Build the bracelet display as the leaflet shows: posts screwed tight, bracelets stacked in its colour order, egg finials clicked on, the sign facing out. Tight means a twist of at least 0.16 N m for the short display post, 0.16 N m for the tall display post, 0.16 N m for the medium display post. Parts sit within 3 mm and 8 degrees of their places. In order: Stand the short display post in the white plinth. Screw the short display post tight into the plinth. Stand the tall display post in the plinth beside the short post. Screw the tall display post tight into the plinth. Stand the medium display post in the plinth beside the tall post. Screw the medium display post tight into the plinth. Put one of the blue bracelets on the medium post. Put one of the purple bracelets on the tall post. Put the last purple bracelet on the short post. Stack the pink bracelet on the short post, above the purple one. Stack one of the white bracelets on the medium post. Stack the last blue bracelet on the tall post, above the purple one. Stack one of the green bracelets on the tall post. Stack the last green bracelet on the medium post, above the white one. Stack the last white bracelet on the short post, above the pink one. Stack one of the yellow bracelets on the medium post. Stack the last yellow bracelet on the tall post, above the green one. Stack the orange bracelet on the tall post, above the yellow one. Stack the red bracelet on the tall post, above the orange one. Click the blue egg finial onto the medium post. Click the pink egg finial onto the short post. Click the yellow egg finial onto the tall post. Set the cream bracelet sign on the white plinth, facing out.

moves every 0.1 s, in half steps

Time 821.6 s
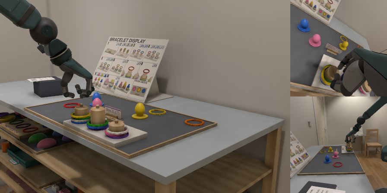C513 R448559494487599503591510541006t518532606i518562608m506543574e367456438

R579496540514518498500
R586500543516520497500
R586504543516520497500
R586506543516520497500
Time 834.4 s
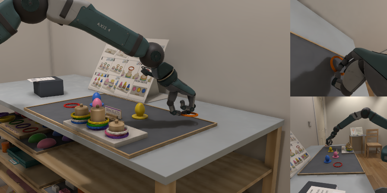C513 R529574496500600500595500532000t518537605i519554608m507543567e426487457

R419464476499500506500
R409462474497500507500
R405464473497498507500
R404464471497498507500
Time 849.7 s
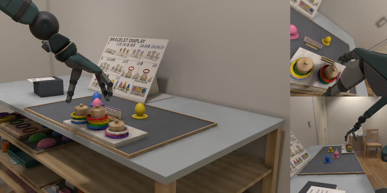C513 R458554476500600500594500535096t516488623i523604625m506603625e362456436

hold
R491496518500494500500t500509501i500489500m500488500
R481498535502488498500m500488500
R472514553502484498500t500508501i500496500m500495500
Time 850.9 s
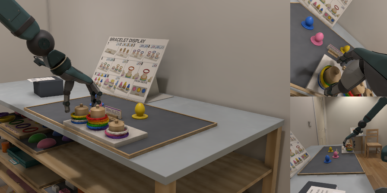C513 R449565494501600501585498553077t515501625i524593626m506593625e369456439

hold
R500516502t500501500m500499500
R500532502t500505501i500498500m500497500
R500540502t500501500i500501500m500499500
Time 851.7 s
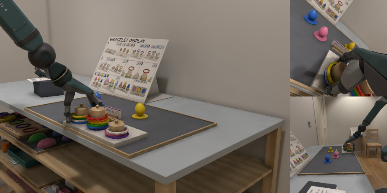C513 R449574495501600501585498553074t515503625i524591626m506592625e376457444

hold
Rt500503500i500496500m500495500
hold
Ri500496500
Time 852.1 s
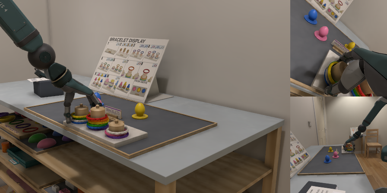C513 R449575494501600501585498553069t515504625i524588626m506588625e376457444

Rt500503500
Rt500503500i500498500m500498500
Rt500509500i500496500m500495500
Rt500511500i500495500m500494500
Rt500507500i500498500m500497500
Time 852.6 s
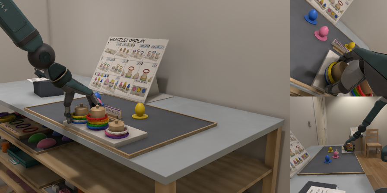C513 R449575494501600501585498553062t515507625i524584626m506584625e376457444

Rt500499500i500504500m500504500
Rt500495500i500508500m500508500
Rt500494500m500508500
Rt500494499
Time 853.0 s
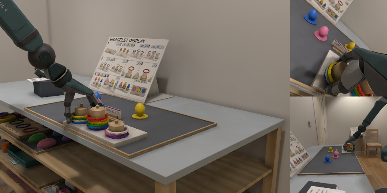C513 R449575494501600501585498553071t515504625i524590626m506590625e376457444

hold
Rt500497499
Rt500499500
Rt500501500
hold
R500498500
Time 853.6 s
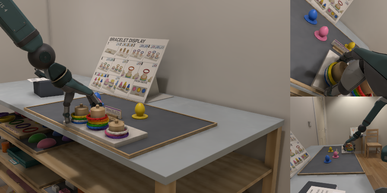C513 R449575494501600501585498553075t515501624i524591626m506592625e376457444

R500486498
R500474498
R500478500
R502492500
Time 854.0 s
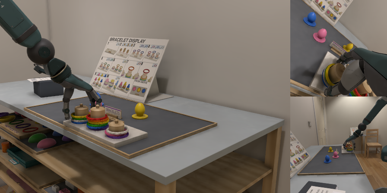C513 R449571494502600501585498553075t515501624i524591626m506592625e373457442

hold
Rt500506500i500496500m500495500
hold
Rt500502500i500501500m500499500
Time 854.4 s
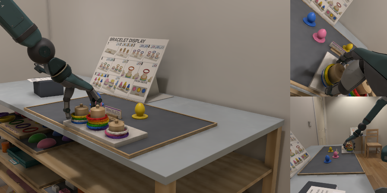C513 R449571494501600501585498553068t515505624i524588626m506588625e373457442

Rt500506501i500498500m500498500
Rt500508500i500497500m500497500
Rt500505500i500497500m500498500
Rt500496500i500502500m500503500
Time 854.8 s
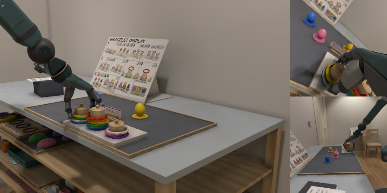C513 R449571494501600501585498553061t515511624i524587626m506586625e373457442

Rt500491500i500505500m500505500
hold
Rt500495500
Rm500501500
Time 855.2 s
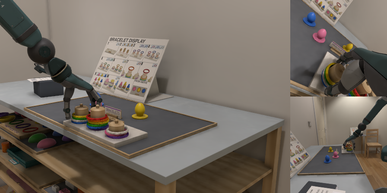C513 R449571494501600501585498553075t515502624i524591626m506591625e373457442

hold
hold
R500488500
R502474498502502500500t500499500i500502500m500502500
R508468489506510499500
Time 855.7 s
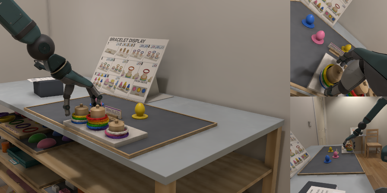C513 R449567494502600502585497552076t515501624i524593626m506592625e371456441

R519466477510520500500t500499500
R527470467512526502500
R531476465514530502500
R531480463516530499500
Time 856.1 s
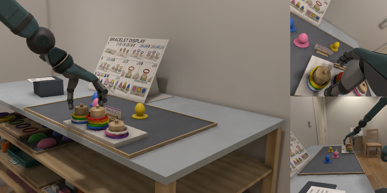C513 R455561488502599512594494533078t515501624i524593626m506593625e367456438

R532480460516530499500
R532482458516530499500
R532486458516530499500
R532488458516530499500
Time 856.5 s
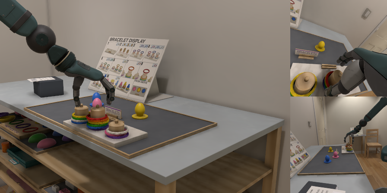C513 R462557480506597523599491510078t515501624i524593626m506593625e365456437

R532490458516530497500
R534492458518530497500
R532494458518530497500
R532496457518528497500
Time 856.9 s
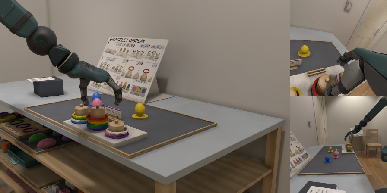C513 R469556473514593534599490487078t515501624i524593626m506593625e366456437

R534502456518528497500
R534508456518528497500
R532514457517528495500
R528528461517524495500
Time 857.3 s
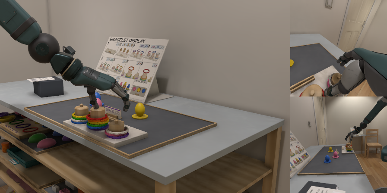C513 R476558465524587543593491465078t515501624i524593626m506593625e371456437

R525542468514520496500
R517546477508512497500
R506538489504506499500
R499520496
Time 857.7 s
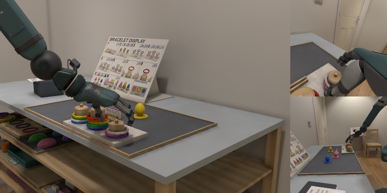C513 R479566461528584546590493458078t515501624i524593626m506593625e381458439

R500506498
hold
hold
R500522498i500501500
R500540498t500504500i500499500m500498500
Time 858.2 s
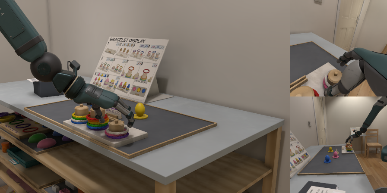C513 R479568461528584546590493458078t515501624i524594626m506593625e384458439

R502536500t500501500i500498500m500499500
R500522500t500504500m500497500
Rt500499500m500499500
hold
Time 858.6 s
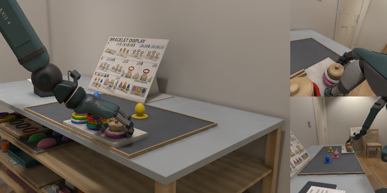C513 R479574461528584546590493458073t515503624i524592626m506591625e389460440

R500500500m500501500
Rt500504500i500496500m500496500
hold
Ri500496500m500496500
Rt500503500i500499500
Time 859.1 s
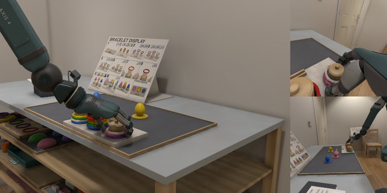C513 R479574461528584546590493458067t515506625i524588626m506587625e389460440

Rt500507500i500497500m500496500
Rt500502500i500499500m500498500
Ri501500500m500500499
Rt500496500i500503500m500503500
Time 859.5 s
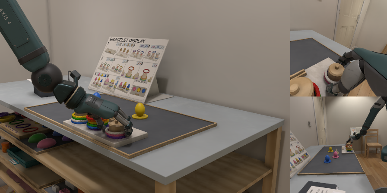C513 R479574461528584546590493458062t515509625i524586626m506586625e389460440

Rt500494500i500505500m500505500
Rt500494500m500505501
Rm500504500
Rm500502500
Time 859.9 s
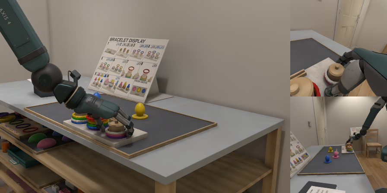C513 R479574461528584546590493458074t515503625i524591626m506592625e389460440

hold
hold
R500500500488492504500
R502500502479482509500
R505500503476478512500
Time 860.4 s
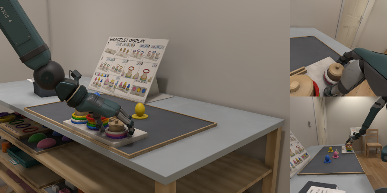C513 R479574461523588541593493464074t517502625i524591626m506592625e388460440

R505500503476478512500
R503500504475476510500t497499500
R503500504477476508500
R503500504477474506500t496500500
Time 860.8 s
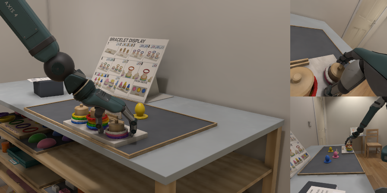C513 R480574461510596527598495482075t517501625i524591626m506592625e388460440

R503502504476474504500t496500499
R501502504478474503500
R501502504478474503500
R501502504480472501500
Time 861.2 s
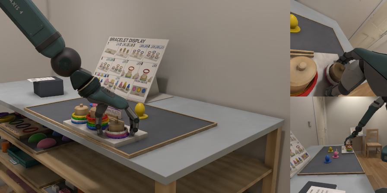C513 R480574461503599512600497502075t514501624i524591626m506592625e389460440

R503502504480474499500t498501500
R503502504486480500500t499501500
R501502504492488501500
Rt500501501
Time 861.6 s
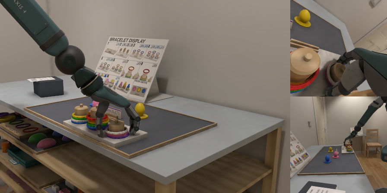C513 R480575461502600501598498517075t514502624i524591626m506592625e390460441

R500500502500498498500
Rt501506501i500496500m500495500
R498502500500500500500t501504500m500495500
Ri500496500
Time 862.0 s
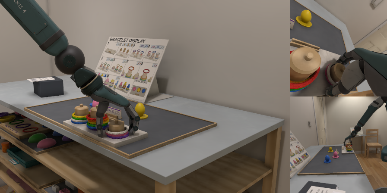C513 R480574461502600500598498518070t514503625i524588626m506588625e390460441

Rt501504500
Rm500498500
Rt502509501i500496500m500495500
Rt502514500i500494500m500493499
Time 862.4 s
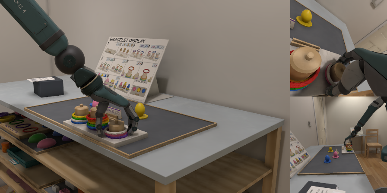C513 R479574461501600500598499518067t514503624i524586626m506586625e390460441

Rt502515500i500494500
Rt501511500i500497500
Rt501506500i499500500m501500500
Rt501499500i500505500m500505500
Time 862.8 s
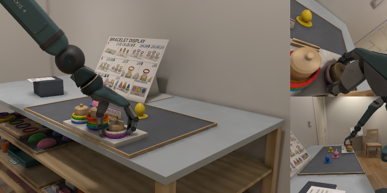C513 R479574462501600500598499518061t514508625i524584626m506583625e390460441

Rt501494500i500508500m500509501
Rt501494500i500508500
Rt501493500i500504500m500505500
R500502500t501493500
Rt501494499
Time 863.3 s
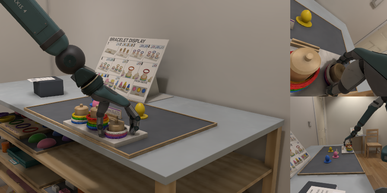C513 R480574462502600500598498518074t515503625i524592626m506592625e390460441

Rt501495499
hold
hold
R500480500
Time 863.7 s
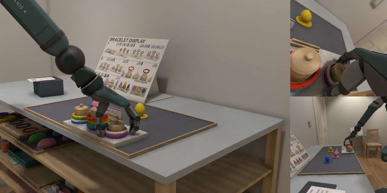C513 R480575462502600500598498518078t515499624i524592626m506592625e390460441

R498460500500498498500t500498500i500501500m500501500
R491454507495492497500t500501500
R485462519491484495500
R480470525489478494500
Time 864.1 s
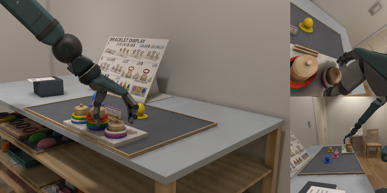C513 R478566463504600498597497525079t516499624i524593626m506593625e383458440

R474476526487474494500
R472482529487474494500
R474486528487474492500
R474486530487472492500
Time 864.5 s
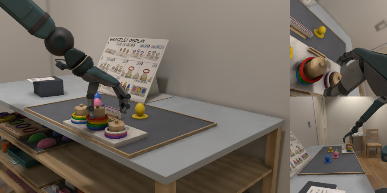C513 R473562468511599489590494544078t516500624i524593626m506593625e376457439

R472490531489474492500
R474492530489474492500
R474494528489474492500
R476498526489476492500
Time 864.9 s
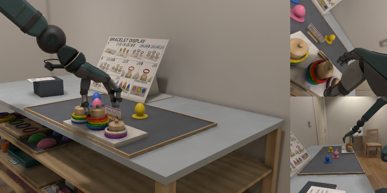C513 R468560474521596483579494561078t516500624i524593626m506593625e370456439

R477504524491478493500
R483508519493484495500
R488510514495490497500
R495508507
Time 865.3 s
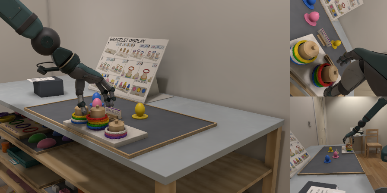C513 R464561478527594480571494571078t516500624i524593626m506593625e369456438

R498504502500498500500
hold
hold
R500520502t499503501i500502500
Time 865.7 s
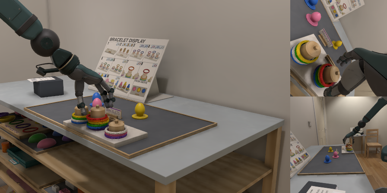C513 R464562478527594480570494571078t516500624i524593626m506593625e369456439

R500542502t499502500i500499499m500499500
R500552500
R500548500
R500536500
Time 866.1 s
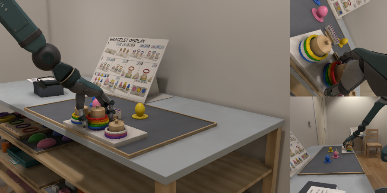C513 R464572478527594480570495571075t515502624i524591625m506592625e377457442

R500522500
hold
R498502500
R500500500t500505500i500495500m500495500
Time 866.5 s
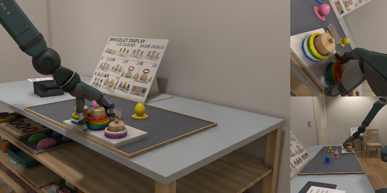C513 R464574478527594480570495571075t515502624i524591625m506592625e380458443

hold
Rt500502500i500497500m500499500
Rt500506501i500496501m500498500
Rt500496500i500504500m500504500
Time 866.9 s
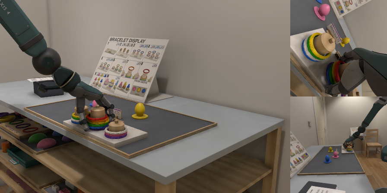C513 R464574478527594480570495571066t515507624i524586625m506588625e380458443

Rt500496500i500505500m500503500
Ri500506500
Ri500502500
hold
hold
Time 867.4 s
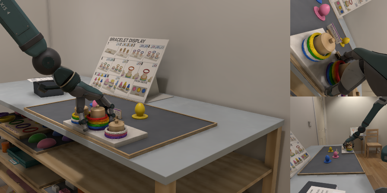C513 R464574478527594480570495571075t515502624i524592625m506591625e380458443

R500484500
R500470498t500505500i500495500m500495500
R498478498i500497500m500498500
R500492500i500496500m500496500
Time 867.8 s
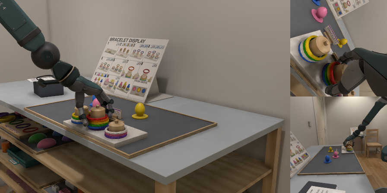C513 R464570478527594480570495571068t515506624i524589625m506589625e376457441

Rt500505500i500497500
Rt500507500i500496500m500496499
Rt500503501i500499501m500499500
Rt500496500i500503500m500503500
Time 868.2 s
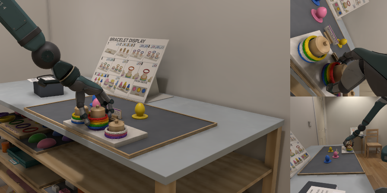C513 R464570478527594480570495571061t515510625i524586626m506586625e376457441

Rt500492500i500506500m500506500
hold
Rm500503500
Rt500498500
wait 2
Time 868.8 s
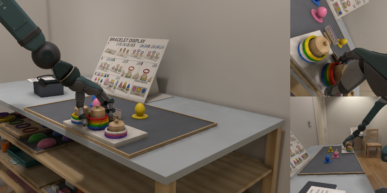C513 R464570478527594480570495571075t515502624i524592625m506592625e376457441

hold
R498508500494490491500
R496516501487480484500
R496518499485478480500
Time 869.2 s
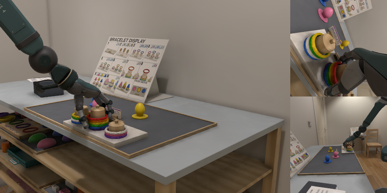C513 R464572478536590478562494578075t515502624i524592625m506592625e377457442

R496516499487480480500
R496512501491486483500
R498508500494490491500
R498504500497496496500
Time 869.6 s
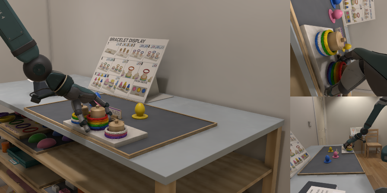C513 R464574478548585477554493584075t515502624i524592625m506592625e379458443

hold
hold
Rt500505500i500495500m500495500
hold
hold
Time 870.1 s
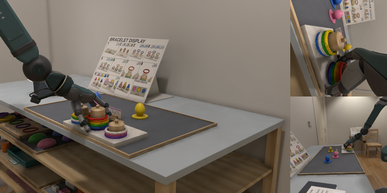C513 R463574478548585477554493584068t515505624i524588625m506588625e379458443

Rt500504500i500498500m500498500
Rt501508500i500496500m500496500
Rt501507500m500497500
hold
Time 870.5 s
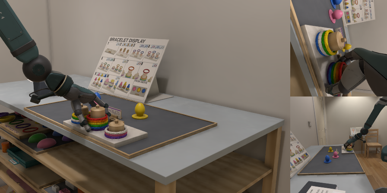C513 R463574478548585477554493584063t515507624i524585625m506585625e379458443

Rt500503500i500500501m500501500
Rt500499500i500504500m500505500
Rt500495500i500506500m500507500
Ri500506499
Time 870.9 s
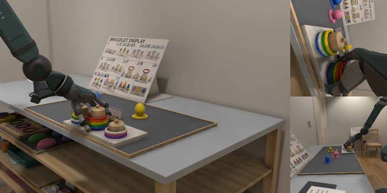C513 R463574478548585477554493584070t515504624i524590626m506590625e379458443

hold
hold
hold
R502488500506508509500
R504474499511518518500
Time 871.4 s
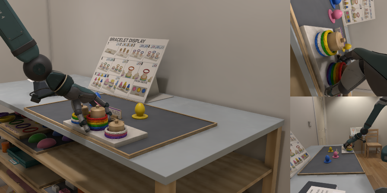C513 R464573478545586477556493582074t515502624i524592625m506591625e378457443

R506468499513522520500
R506472499513522520500
R504480499510516515500
R502488500505510507500
